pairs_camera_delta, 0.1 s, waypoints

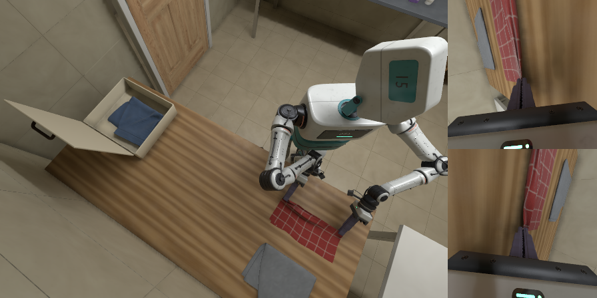R 331 259 1065, -40 84 36, -33 24 -91, 2. L 588 416 1005, -42 83 37, 35 -23 91, 2. Base. Camera 1119, -1 -33 -94

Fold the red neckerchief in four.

R: position x=+0 y=-1 z=-2 rotation rx=+0.0 ry=+0.0 rz=+0.1 grip=+18 | L: position x=+0 y=-1 z=-2 rotation rx=+0.2 ry=+0.5 rz=-0.2 grip=+18 | base forward=+0 left=+0 turn_left=+0.0
